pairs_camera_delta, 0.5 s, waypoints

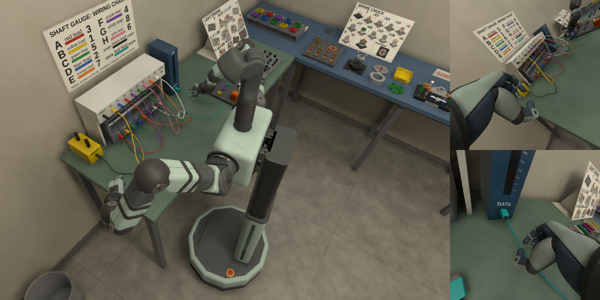R -192 -318 1747, -49 57 66, -11 -79 60, 6, tips 15 26 90, 15 53 91, 6 36 63, -8 34 56. L -375 148 1124, 2 25 97, 38 90 -24, 13, tips 14 -21 90, 14 -58 91, 5 -36 63, -8 -34 56. Base. Camera 2106, 8 -61 -79

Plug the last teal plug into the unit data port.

R: position x=+7 y=+26 z=-15 rotation rx=+2.3 ry=-10.7 rz=-19.9 grip=-1 thumb thumb_x=+0 thumb_y=+0 thumb_z=-1 index index_x=+0 index_y=-1 index_z=+0 middle middle_x=+0 middle_y=+0 middle_z=+0 ring ring_x=+0 ring_y=+0 ring_z=+0 | L: position x=+0 y=+0 z=+0 thumb thumb_x=+0 thumb_y=+1 thumb_z=+0 index index_x=+0 index_y=+0 index_z=+0 middle middle_x=+0 middle_y=+0 middle_z=+0 ring ring_x=+0 ring_y=+0 ring_z=-1 | base forward=+0 left=+0 turn_left=+0.0
